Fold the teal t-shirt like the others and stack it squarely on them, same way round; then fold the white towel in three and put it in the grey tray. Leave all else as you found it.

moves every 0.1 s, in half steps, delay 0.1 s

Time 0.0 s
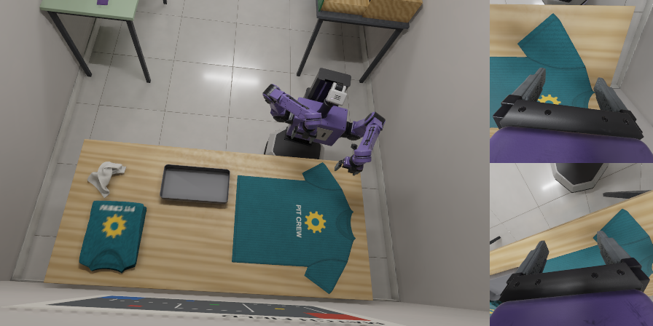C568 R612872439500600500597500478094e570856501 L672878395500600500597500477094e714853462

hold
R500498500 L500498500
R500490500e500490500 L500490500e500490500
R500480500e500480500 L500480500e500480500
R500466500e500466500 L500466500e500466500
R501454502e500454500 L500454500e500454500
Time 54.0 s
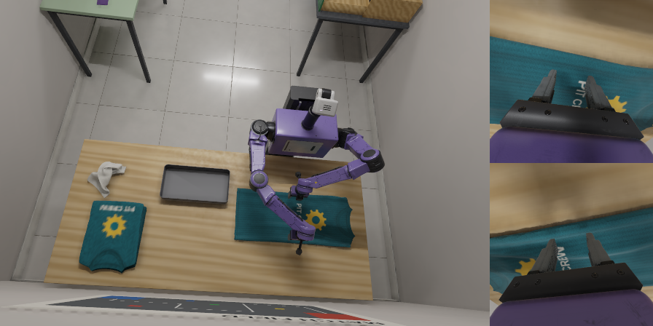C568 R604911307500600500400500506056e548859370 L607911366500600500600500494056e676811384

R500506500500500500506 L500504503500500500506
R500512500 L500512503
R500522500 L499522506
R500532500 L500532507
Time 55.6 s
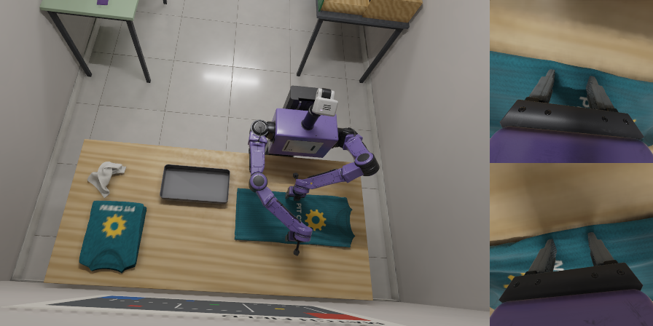C568 R604923308500600500400500506062e548866370 L607923369500600500600500494062e671814380

hold
R500506500500500500497 L500506500500500500497
hold
L500506500502500499497
R500506500500500500497 L500506500502500499497
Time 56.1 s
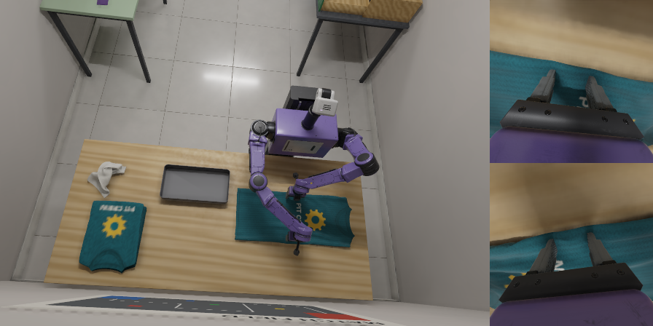C568 R604923308500600500400500506059e548866370 L607923369500600499600500494059e670814381

hold
R499506498500500500497 L502506499500500500497
hold
R499506498502500499497 L503506500500500500497
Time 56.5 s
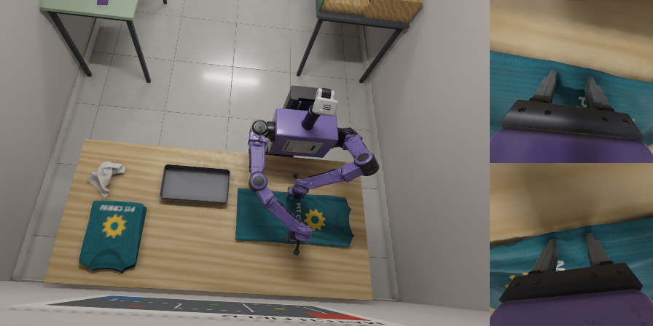C568 R604923308500600499400500506054e548866370 L607923369500600500600500494054e670814380

hold
R500506500502500499497 L500506500502500499497
hold
R500506500500500500497 L500506500502500499497
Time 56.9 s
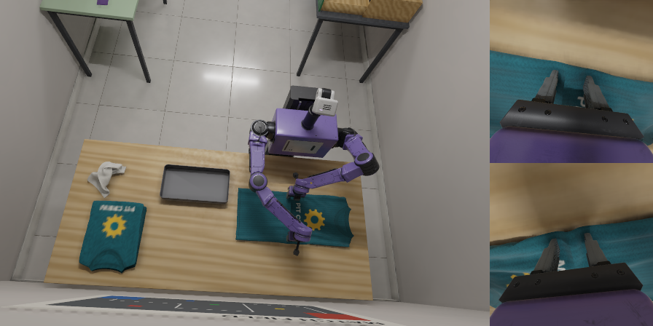C568 R604923308500600500400500505049e548866370 L607923369500600499600500494050e670814381

hold
R500506500500500500497 L502506499500500500497
hold
R500506500500500500497 L502506499500500500497
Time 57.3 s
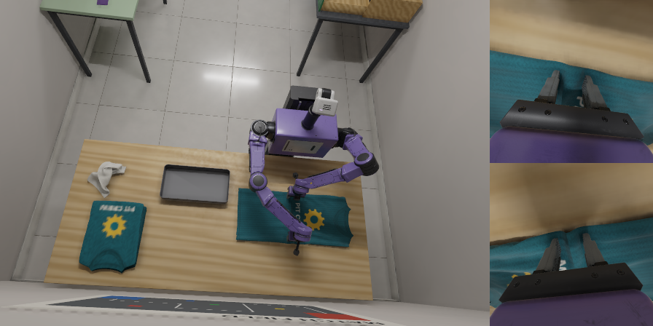C568 R604923308500600500400500505044e548866370 L607923369500600500600500494045e670814381

hold
R499506498500500500497 L502506499500500500497
hold
R499506498501500502497 L502506499502500499497
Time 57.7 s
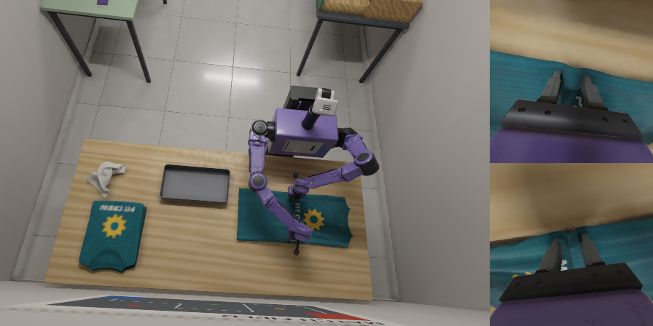C568 R604923308500600499400500505039e548866370 L607923369500600499600500494041e670814381

hold
R500506500500500500497 L502506499502500499497
hold
R500506500500502500497 L502506499500500500497
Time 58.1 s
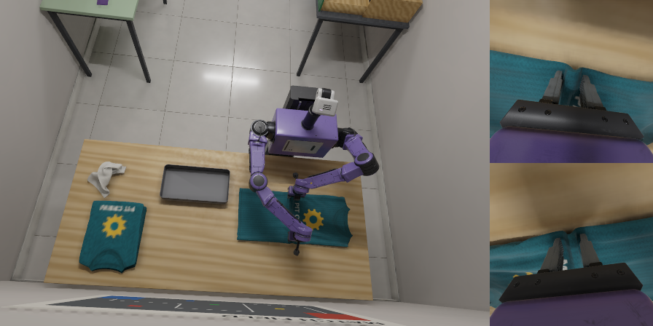C568 R604923308500600500400500505034e548866370 L607923369500600500600500494036e670814381

hold
R502506499501500502497 L502506499500500500497
hold
R499506498502500499497 L500506497500500500497
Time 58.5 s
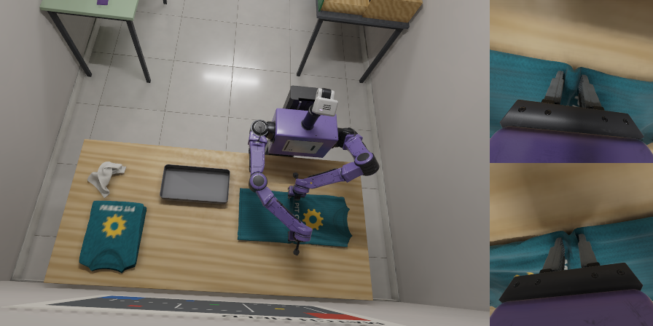C568 R604923308500600500400500506029e548866370 L607923369500600500600500494032e670814381

hold
R499506498500500500497 L499506498502500499497
R499506498500500500500
R500506500500500500497 L500506500502500499497
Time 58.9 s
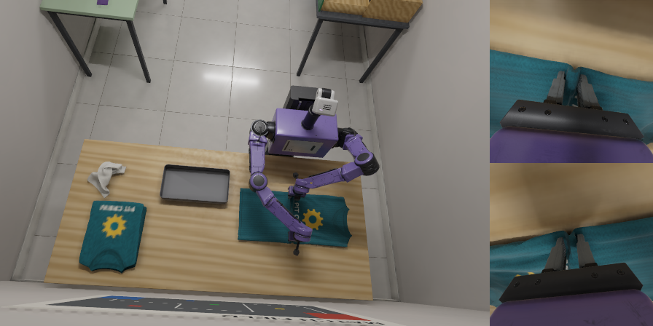C568 R604923308500600500400500506025e548866370 L607923369500600499600500494028e670814381

L502506499
R500506500500500500497 L502506499500500500497
hold
R499506498500500500497 L502506499500500500497
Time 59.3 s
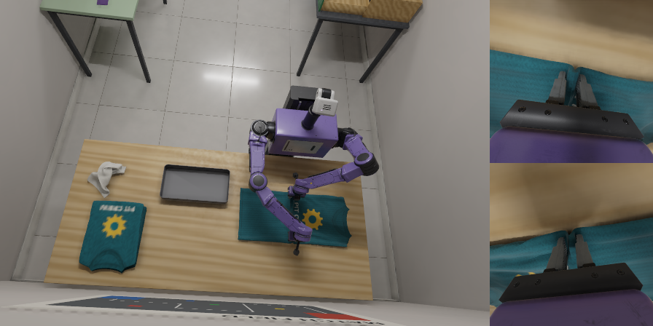C568 R604923308500600500400500506021e548866370 L607923369500600500600500494024e670814381

hold
R499506498500500500497 L502506499500500500497
hold
R500506500501500502497 L502506499500500500497
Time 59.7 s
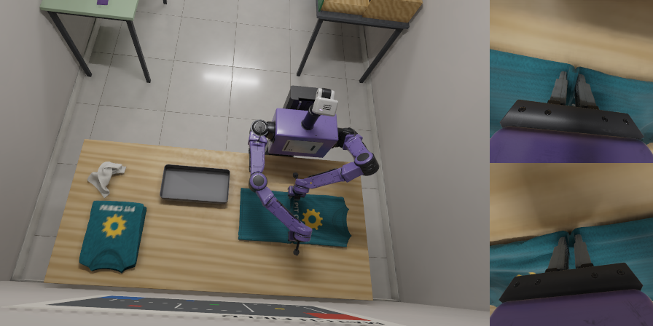C568 R604923308500600500400500506017e548866370 L607923369500600500600500494020e670814381

hold
R500506500501500502497 L502506499502500499497
hold
R499506498500500500497 L502506499502500499497
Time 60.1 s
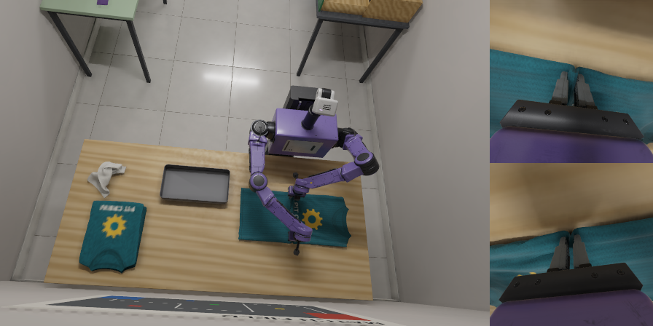C568 R604923308500600500400500506013e548866370 L607923369500600499600500494017e670814381

hold
R499506498500500500497 L502506499500500500497
hold
L502506499500500500497
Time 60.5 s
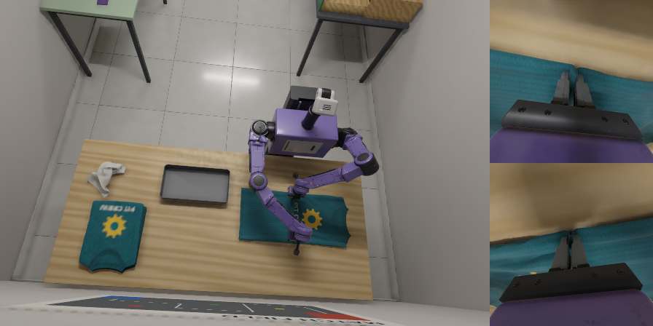C568 R604923308500600500400500506009e548866370 L607923369500600500600500494014e670814381

hold
R499506498500500500497 L502506499502498499497
R499506498500500500507
R499506498500500500507 L502506499502500499497
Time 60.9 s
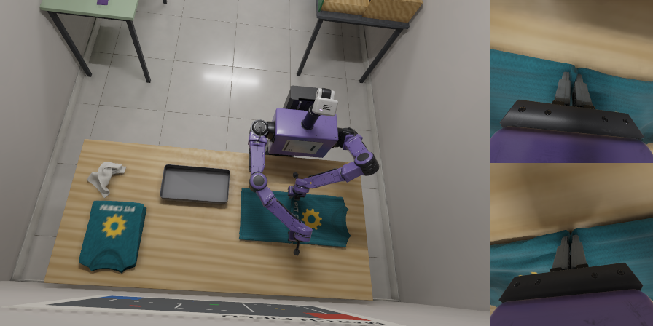C568 R604923308500600499400500506007e548866370 L607923369500600500600500494011e670814381

L502506499500500500500
hold
hold
hold
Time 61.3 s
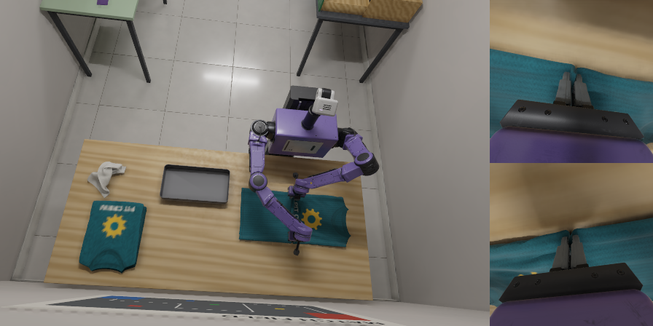C568 R604923308500600499400500506007e548866370 L607923369500600500600500494009e670814381

hold
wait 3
R499506498501500502490 L502506499502500499495
L502506499502500499495
hold
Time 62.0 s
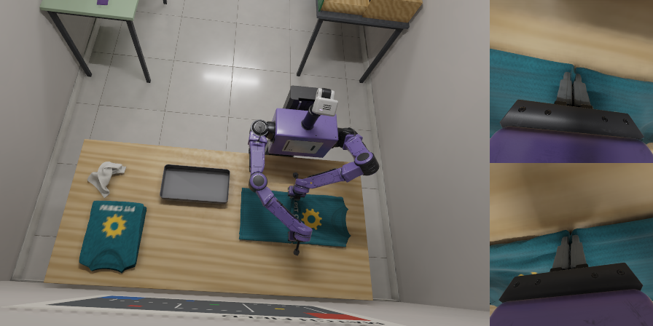C568 R604923308500600500400500506006e548866370 L607923369500600500600500494007e670814381

hold
L500506497500500500500
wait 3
R499500498e497494500 L502500499e502498496
R499488498e497484500 L502488499e502488496
R499474498e497468500 L502474499e502472496
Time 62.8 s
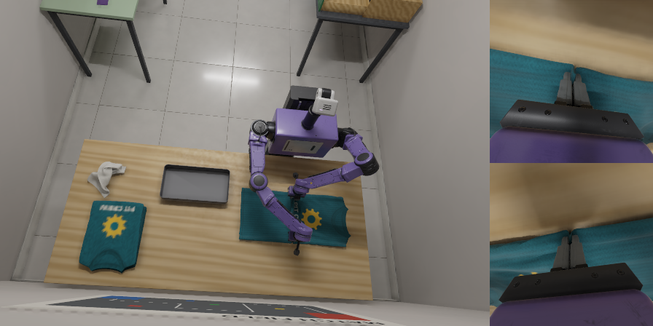C568 R604923308500600500400500505006e549866370 L607923369500600500600500494007e670814381

R500456500e497454500 L502456499e502456499
R500438503e497442500 L500440500e502444503
R500434503e497440500 L500434500e502440503
R498434501e497438500 L500434500e502438503
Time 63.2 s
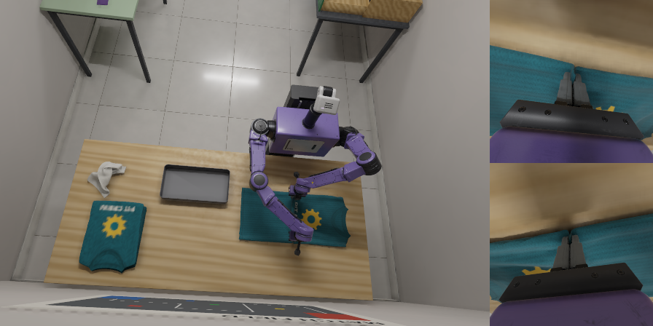C568 R604918307500600500400500505006e548860370 L608918369500600500600500494007e671809380

R499438498e500440500 L500438500e501440502
R500440497e500440500 L500440500e500442500
R500440500e500442500 L500440500e500442500
R501442502e500442500 L500442500e499442498
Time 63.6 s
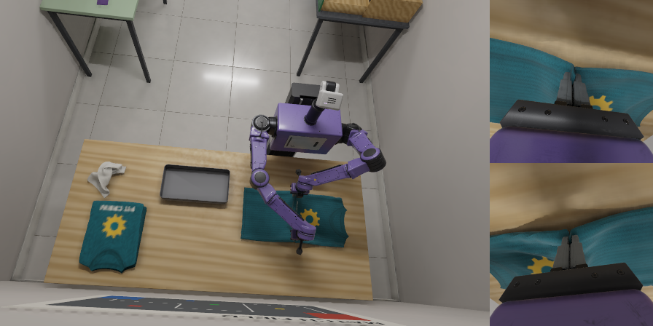C568 R604908307500600500400500506006e548851370 L608908369500600500600500494007e671799381

R501440502e498440501 L500440500e500440500
R500442500e500442500 L500444500e499442498
R500442500e500442500 L500442500e499442498
R500440500e500440500 L500442500e499440498
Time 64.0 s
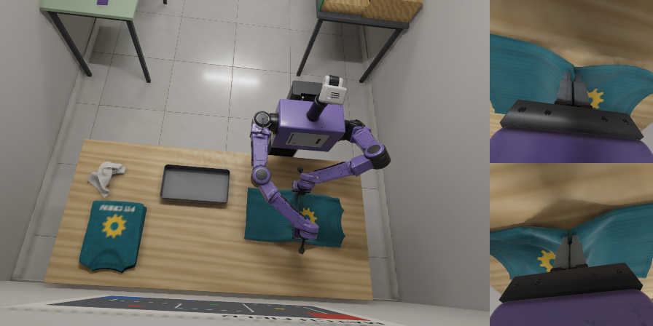C568 R604899308500600500400500506006e548841370 L608899369500600500600500494007e671790381

R500440500e500438500 L500440500e499438498
R500436500e500436500 L498436501e500436500
R500438500e500438500 L498436501e500438500
R500440500e498440501 L498438501e500440500
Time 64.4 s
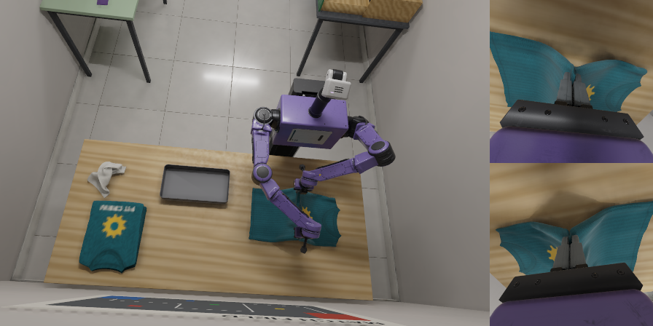C568 R604890307500600500400500505006e548832370 L608890369500600500600500494007e671781381

R500446500e498444501 L500446500e499444498
R500458500e500452500 L500458500e495450496
R500472500e500466500 L500474500e495466496
hold
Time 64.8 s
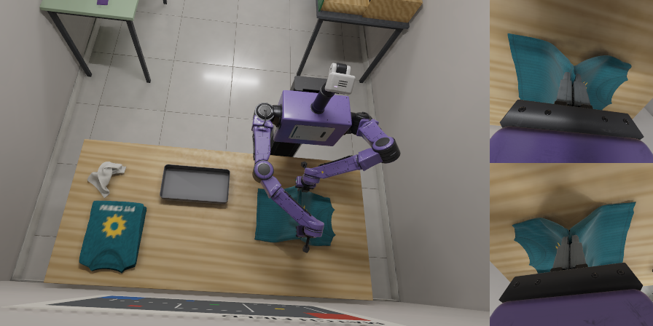C568 R604881307500600500400500505006e548823370 L607881369500600500600500494007e671772380

hold
hold
hold
hold
L501498502
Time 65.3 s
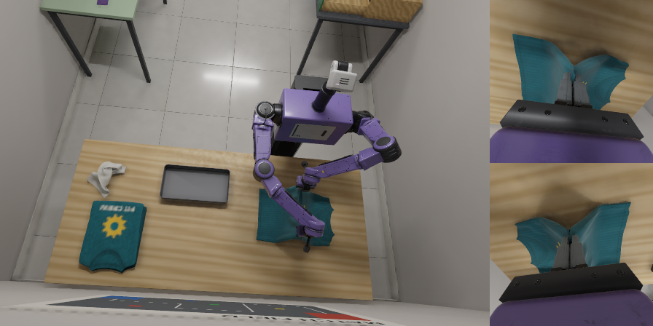C568 R604879307500600500400500505006e548821370 L607879369500600500600500494007e670770380

hold
R500494500 L500492500
R500484500 L500484500
R500468500 L500468500
R498452501 L501452502
R500436503 L500436503
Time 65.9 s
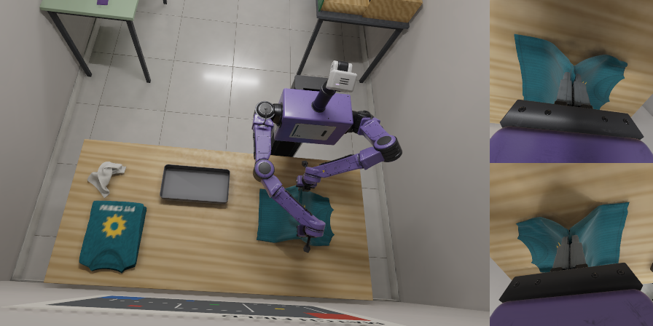C568 R604878307500600500400500506006e548820370 L608878369500600500600500494007e671769381

R501424502 L501424504e530474525
R501416502502502499500 L501416504e534472527
R500412500 L501414504e534474527
R500412500 L502412506e531474529
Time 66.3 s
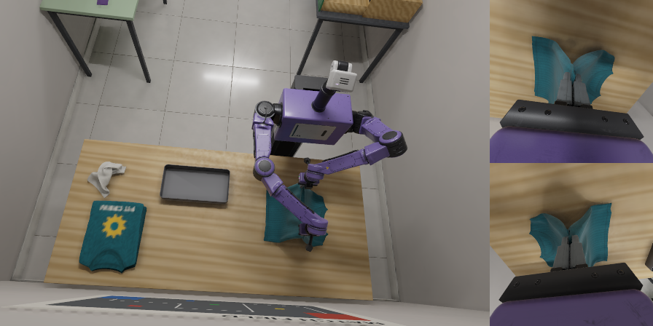C568 R604867307500600500400500506006e548814370 L608867369500600500600500494007e675765384

R500410500 L500412507e528474532
R498410501 L500410507e528474532
R498406504500502500500 L503406508500502500500e526476533
R496404505500504500500 L504404509500504500500e528476534
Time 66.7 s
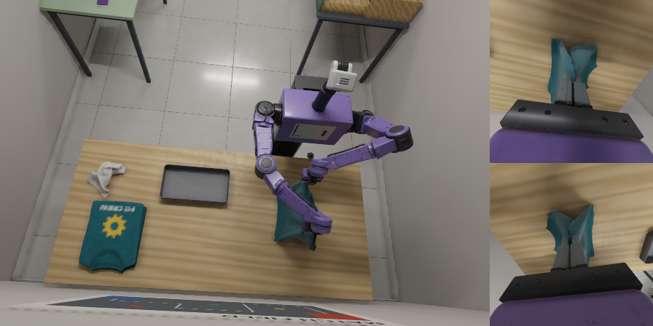C568 R604853307500600500400500506006e549808370 L608853370500600500600500494007e680761389

R494404509500506500500 L507404510500506500500e528478534
R493408510500506500500 L508408511502506499500e525482534
R491416511500506500500 L508416511502508499500e522484531
R488426514500512500500 L510426510502512499500e522490523
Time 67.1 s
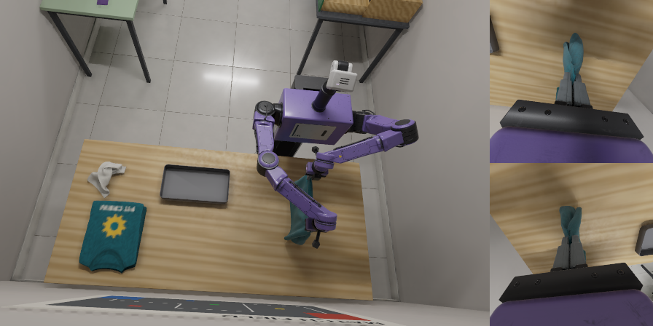C568 R603839308500600500400500509006e550800371 L609839371500600500600500492007e685757395

R483436515500520500500 L516436508500520500500e526494516
R477444517500528500500 L524446505500528500500e533500511
R470452517500534500500 L530452503500532500500e539506509
R465456520500536500500 L536456501500534500500e542510507
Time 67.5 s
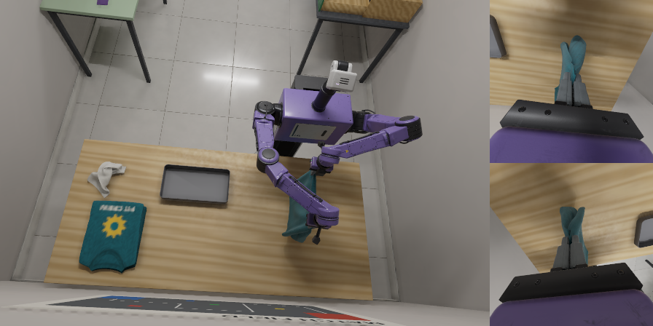C568 R601828310501600500401501517006e549794373 L611828372500600500599500483007e689756398

R459460522501536502500 L540460501500534500500
R459462525503534500500 L543464498499536498500
R457466526503534500500 L545466497499536498500
R460468527502534499500 L541468495500536497500
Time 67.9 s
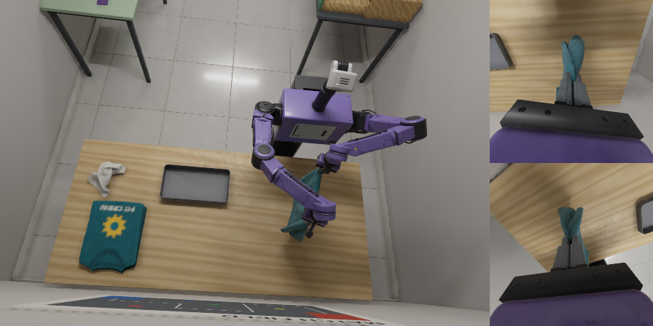C568 R595822314500600500407500536006e542789375 L617822372499600500594501465007e696757399

R462470526500536500500e456478517 L537470493502534499500
R466470528500536500500 L533472491502534499500
R467472529501536502500 L533472488500536500500
R468474531501536502500 L531474485500536500500
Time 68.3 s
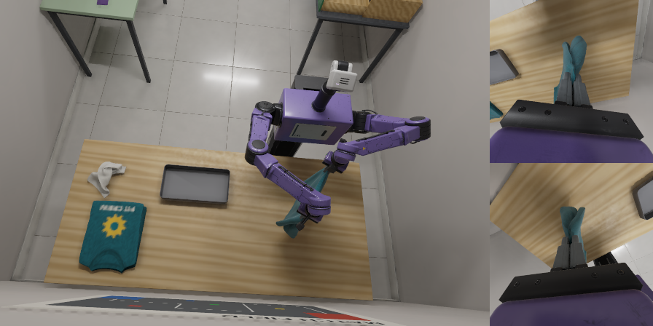C568 R590817318501600500415501552006e535785378 L623817371500600500586500448007e702760400

R469476532503536500500 L531474485500536500500e524520492
R470476534502536499500 L530476483500534500500
R472478536502534499500 L527480483499534498500
R472480536500534500500 L525482480499536498500
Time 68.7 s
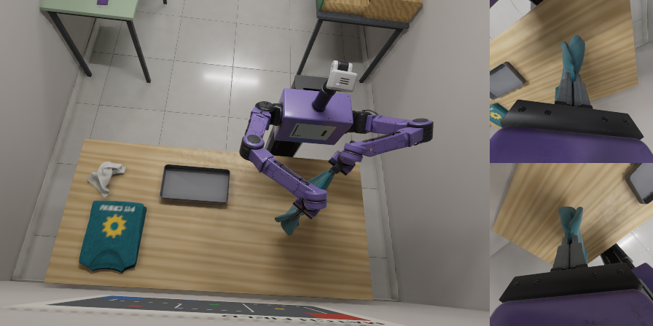C568 R585813322500600500426500568006e529781382 L627813369499600500574501433007e706762399

R474482536500534500500 L525484480499536498500
R476486538500536500500 L523484478500536500500
R478486538503536500500 L523486478500534500500
R478488538503536500500e470484527 L521488475500534500500
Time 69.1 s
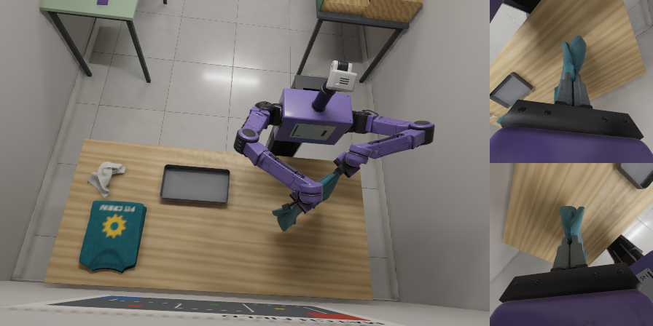C568 R581810328501600500440501580006e524777386 L631810366500600500560500420007e708765398

R481488539503536500500 L522490472499536498500
R481490539500536500500 L518490470500536500500
R482490540500536500500 L518492470499536498500e506520481
R486492542500534500500 L515492469500536500500
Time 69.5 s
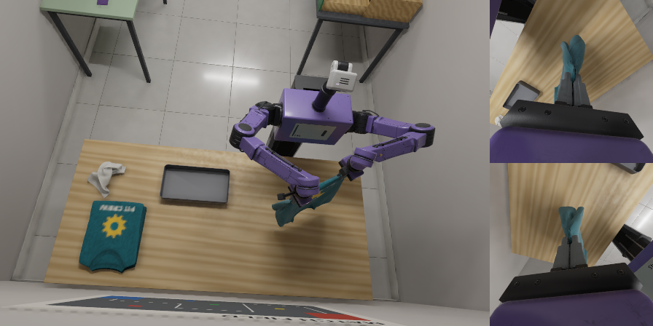C568 R578809334501600500457500590006e519775391 L635809362500600500544500410007e710767396

R489494543500534500500 L513494471500534500500
R491494541501534502500 L510494470500534500500
R492496540503536500500 L509496469500534500500
R492496540503536500500 L508496467499536498500
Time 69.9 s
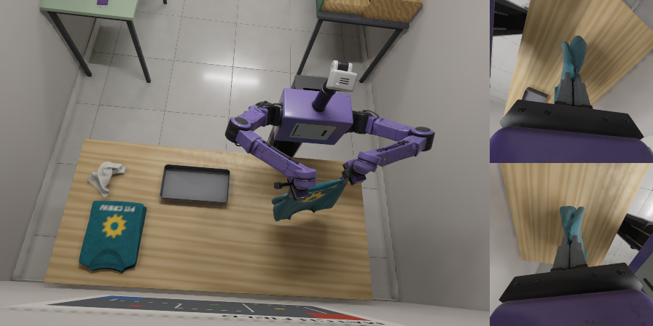C568 R576808340501600499474501597006e515772396 L637807357500600500527500404007e710770393

R493496542502536499500 L507496465499536498500
R496496538500534500500 L504496468500534500500
R497496537500530500500e486490525 L502498469500532500500
R498498531500526500500e489494518 L500498473500526500500
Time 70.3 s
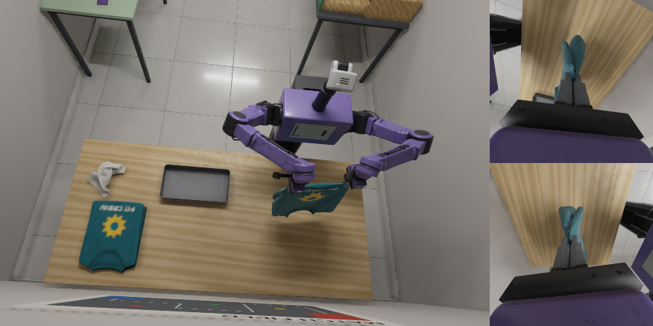C568 R575807346501600500493500600006e512769401 L638807352500600500508500400007e709772390

R500498524500520500500 L501500477500520500500
R500500517500514500500 L501500484500514500500
hold
hold
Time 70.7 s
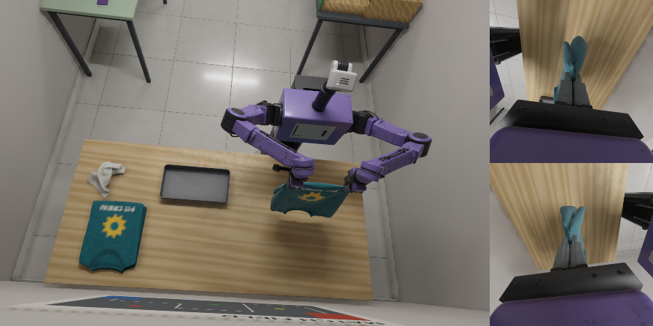C568 R575807350501600500504500600006e511768403 L638807348500600500497500400007e708774388

hold
R500498500
hold
hold
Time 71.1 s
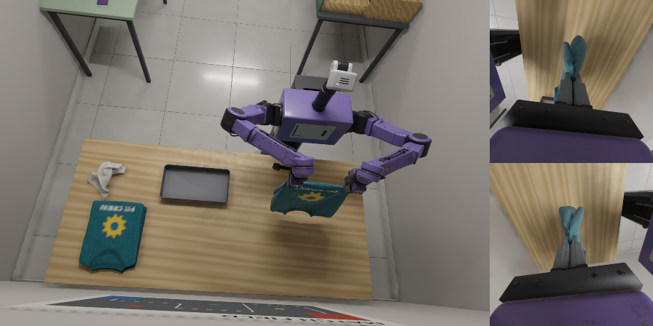C568 R575807351501600500506500600006e511768404 L638807347500600500494500400007e708774388

hold
hold
hold
hold
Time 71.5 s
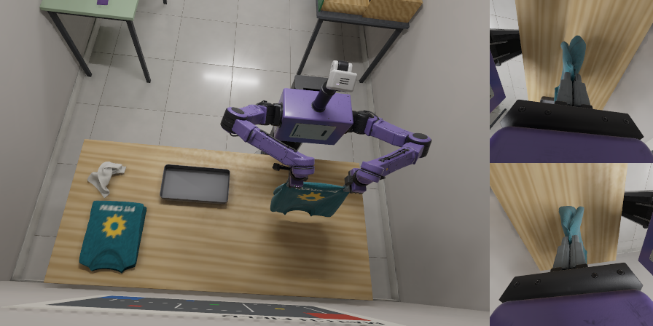C568 R575807351501600500506500600006e511768404 L638807347500600500494500400007e708774388

hold
hold
hold
B499500498
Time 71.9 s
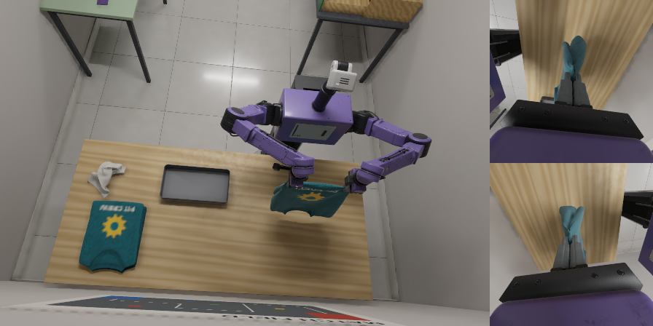C568 R575807351501600500506500600006e511768404 L638807347500600500494500400007e708774388

B498500492
B496500484
B494500476
L497498502 B492500469
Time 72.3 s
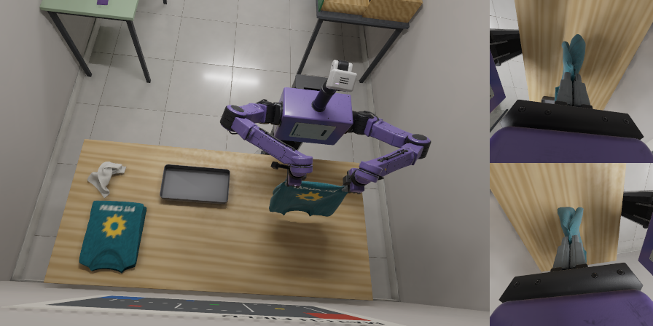C568 R572807353500600500509500600006e510768406 L635807347500600500492500400007e706774387

B490500462
R497500502 L497498502 B488500455
B487501449
B485501442
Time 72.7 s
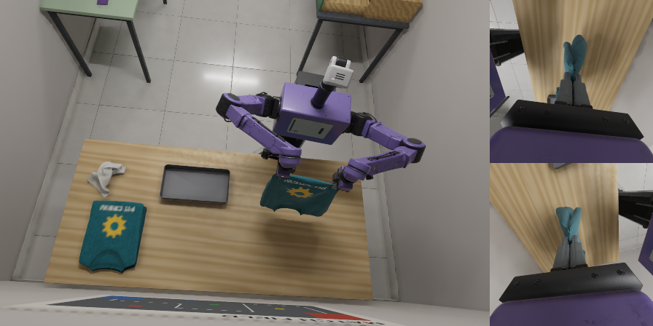C568 R561807362500600500519500598006e506768421 L623807350500600500481500402007e699774382

R498498504 B484501437
B482501432
R500498503500502500500 L500498503 B481501427
R500498503 B479501422
